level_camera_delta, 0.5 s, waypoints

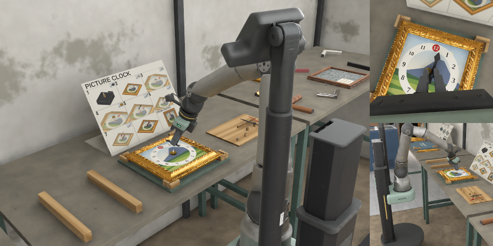R -58 683 1308, -38 91 18, 41 0 91, 11. Base. Camera 764, -1 42 91, 100 3 0

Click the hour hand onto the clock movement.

R490510494500498500489 B500501500
